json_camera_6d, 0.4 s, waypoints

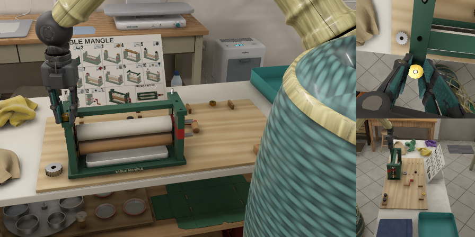R -303 -13 991, -2 88 48, 100 -1 6, 23. Base. Camera 706, 2 -87 -49
{"arm": {"position": [-0.303, -0.013, 0.991], "rotation": [-0.059, -0.479, 0.876, 0.998, -0.008, 0.063], "gripper": 0.023}, "base": [0.000, 0.000, 0.000]}

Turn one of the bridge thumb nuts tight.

{"arm": {"position": [-0.302, -0.015, 0.992], "rotation": [0.734, -0.322, 0.599, 0.679, 0.368, -0.635], "gripper": 0.013}, "base": [0.000, 0.000, 0.000]}
